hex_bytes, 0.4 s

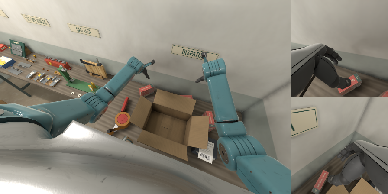R 324 473 417, -16 88 44, 98 18 -1, 60, tips 15 10 124, 21 84 125, 4 84 125. L 4 553 562, 43 90 10, 39 -9 -91, 60, tips 15 -10 124, 21 -84 125, 4 -84 125. Base. Head 20 56. Camera 790, 0 83 56, 100 0 0

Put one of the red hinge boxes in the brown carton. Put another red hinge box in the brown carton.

7338539948008008006088008008008008008008008008007357D199F800800800608800800800800800800800800800800800800800800
